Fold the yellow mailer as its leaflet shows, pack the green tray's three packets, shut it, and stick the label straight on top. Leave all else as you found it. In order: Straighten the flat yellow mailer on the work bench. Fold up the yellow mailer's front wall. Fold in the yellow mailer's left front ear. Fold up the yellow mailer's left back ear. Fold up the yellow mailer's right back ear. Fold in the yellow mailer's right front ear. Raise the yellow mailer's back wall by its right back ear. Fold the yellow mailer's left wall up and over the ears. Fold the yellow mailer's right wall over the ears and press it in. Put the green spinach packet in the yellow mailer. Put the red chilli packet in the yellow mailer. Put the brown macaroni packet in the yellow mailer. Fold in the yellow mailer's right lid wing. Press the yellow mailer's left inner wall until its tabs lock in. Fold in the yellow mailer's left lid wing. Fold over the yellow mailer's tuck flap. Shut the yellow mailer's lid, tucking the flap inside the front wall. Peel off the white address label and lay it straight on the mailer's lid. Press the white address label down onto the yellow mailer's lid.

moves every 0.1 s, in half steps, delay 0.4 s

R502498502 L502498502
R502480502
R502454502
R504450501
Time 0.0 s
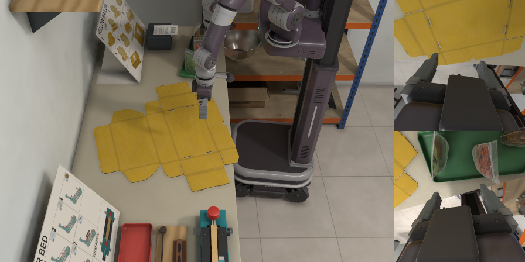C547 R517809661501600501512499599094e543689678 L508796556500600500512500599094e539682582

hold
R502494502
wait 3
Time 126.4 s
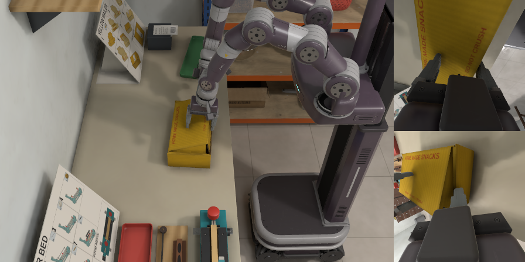C547 R503817588477578442485556581000e535705621 L502811546486599500599514498082e546694538

hold
L509502495500506490513
L517504495500512484500
L515508496501510482500
L512514498500504484500
R500490498 L507516497498500488500
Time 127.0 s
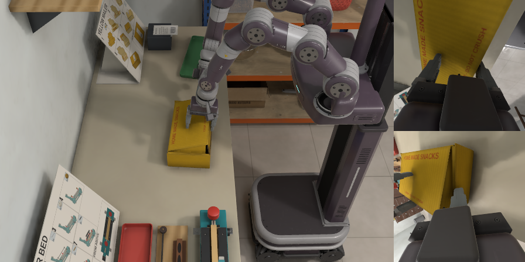C547 R503817588477578442484556582000e535705621 L502811546486599500599514498081e546695538

R502478500502502500510 L502516498499500492500
R508466511509512497507 L502516498
R517458521517522495500 L502514498500500498500
R520454527522528491506 L502512498
R520458527522526491500
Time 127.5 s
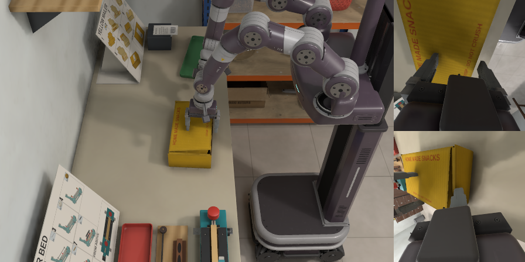C547 R503817588477578442484556582000e536705621 L505813545498600500600502492094e544698537

R513474518513518494500 L502500498
L502494498
L500492498
hold
hold
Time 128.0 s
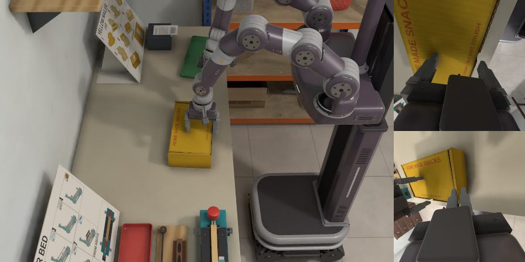C547 R506807593472586458502544590010e542690617 L505816545499600500600501492094e543700537

hold
hold
hold
R502498498
R503498496
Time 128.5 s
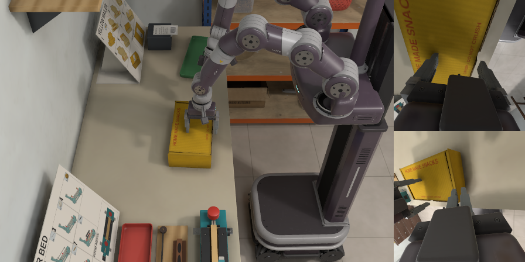C547 R506806594472588461506542591010e544688617 L504815545500600500600500492094e543700537

hold
R502500498
hold
hold
hold
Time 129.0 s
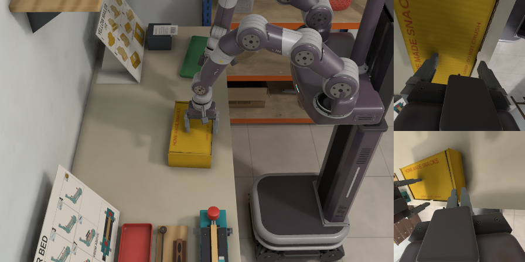C547 R507806594472588461506542591010e544688617 L505815545500600500600500492094e543700537

hold
R496492524510512502506 L464482496499498504476
R492486549519524505511 L426466494501498508460
R490484561523530506500 L406458491500498510460
R492484562526530504506 L405462487501500508460
R492484562526532504500 L405468483501500506460
R494484564523532506503 L412474480499500504481
R496486566519532509500 L446484485
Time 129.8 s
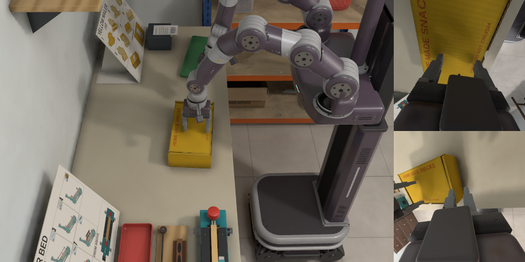C547 R505804598468589469512537592021e545686617 L497811545498600500600502493058e542700536

R493488572514532514500 L481494493
R494492576509530522500
R492496578506528527500
R492498576504528529500
R493498574501526531500
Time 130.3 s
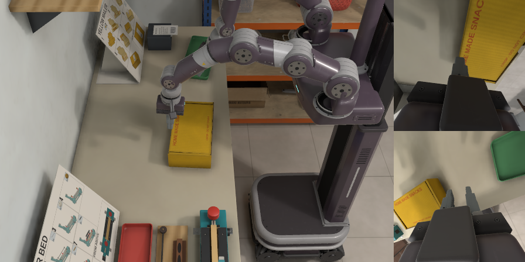C547 R503801615458591497537520591030e549682617 L475804541494600500600506493000e537709533

R491498573501526531500
R490498575501526531500
R492498576503526531500
R492496576503526533500
R492498576503524533500
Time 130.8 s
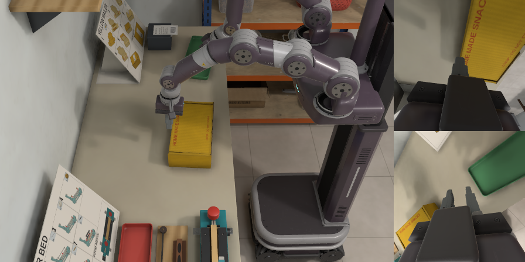C547 R501800634440579512553527580030e548686625 L475804541493600500600507493000e537710533

R490498575503524533500
R490500577497520532500
R492504578487516530500
R493506574478508525500
R491510567470502522500
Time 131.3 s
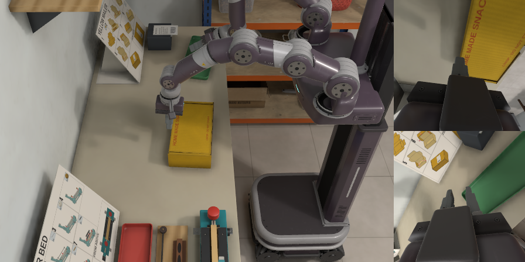C547 R498800654426560528560542568030e545696636 L475804541493600500600507493000e537709533

R492510564467498519500
R494510564465496519500
R494510564465496519500
R494510564467496519500
R494510564467494519500
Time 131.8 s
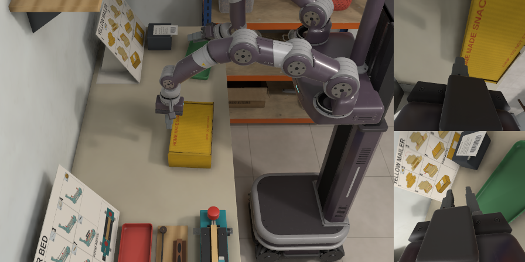C547 R494802673417546530555564553030e547707653 L475804541493600500600507493000e537709533

R494508564465494519500
R496508564465496517500
R496508564465496517500
R496508564465496519500e525564544 Le498506500
R497508560469496517500
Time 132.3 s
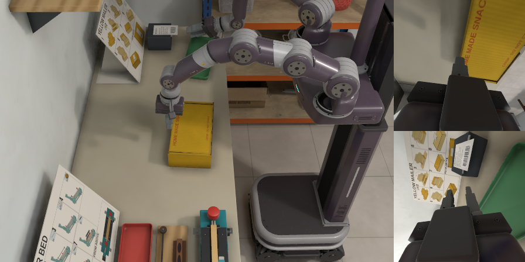C547 R492806690409538514541586531030e556716671 L475804541493600500600507493000e537709533

R500506536480498511500
hold
hold
R502496498
hold
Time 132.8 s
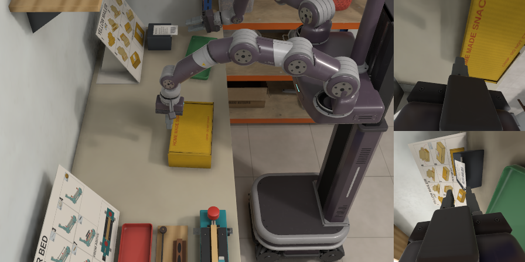C547 R490809706403526500526597504030e564731682 L475804541493600500600507493000e537710533

hold
hold
hold
R501494496
hold
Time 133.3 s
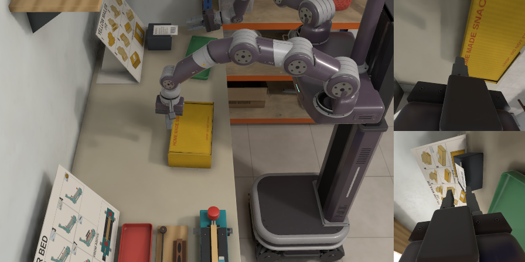C547 R490809708403524500524597501030e565734683 L475804541493600500600507493000e537710533

L502496498
hold
hold
R480516497498500512500
R458532495499500522496
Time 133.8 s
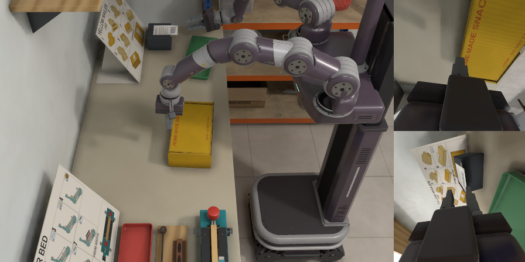C547 R490809708403524500524597501030e565733683 L475804541493600500600507493000e537710533

R450534494501500520500
R454518497500502514496
R468506497501502508500
R484498498
hold
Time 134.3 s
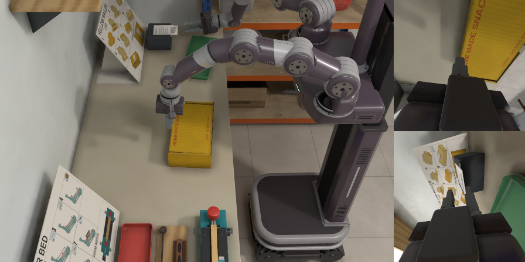C547 R485812708401517499517599500026e564743681 L475804541493600500600507493000e537710533

hold
hold
R500498498500500500478
hold
hold
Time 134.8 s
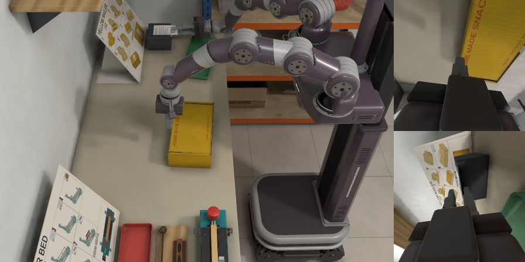C547 R477815708401510500510599501022e562754677 L475804541493600500600507493000e537709533

hold
hold
hold
hold
hold
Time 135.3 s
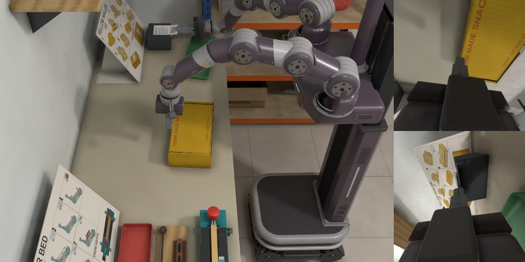C547 R477815708401510500510599500000e562754677 L475804541493600500600507493000e537709533

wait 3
R507488497500500498500
R517452495501500492500
R531424483502500488500
R542426452502500488500
R549454423500500490500e521418455 Le498502500
R549476406499502492500
R561480384499502492500
R573478368499502492500
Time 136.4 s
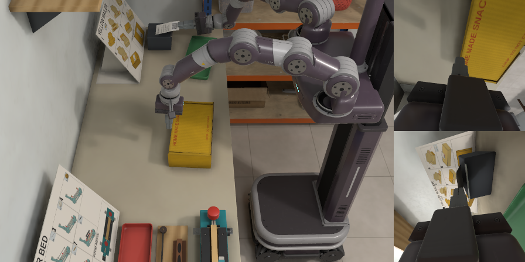C547 R480808707401515500515599501000e561739679 L475804541493600500600507493000e537709533

R563486380499502494500
R550492399499500494500
R548494402499500494500
R548492402501500494500
R544490398501502496500
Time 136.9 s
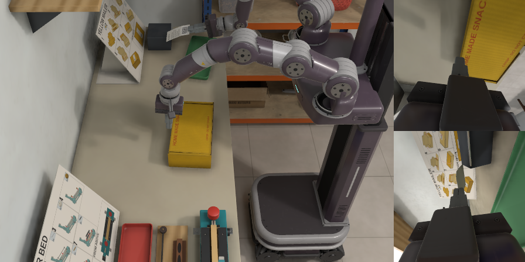C547 R493801684403523503523597500000e563721669 L475804541494600500600506493000e537709533

R539490393499502496500
R529492389
R519494390500500498500
R511496388
R503498387
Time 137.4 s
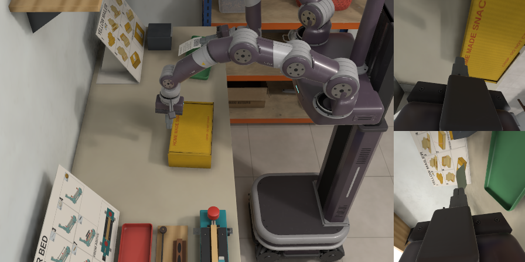C547 R506799659404529505529596499000e561714657 L475804541493600500600507493000e537709533

R498498386
R496498386
R495496388
R495498388
R495498388
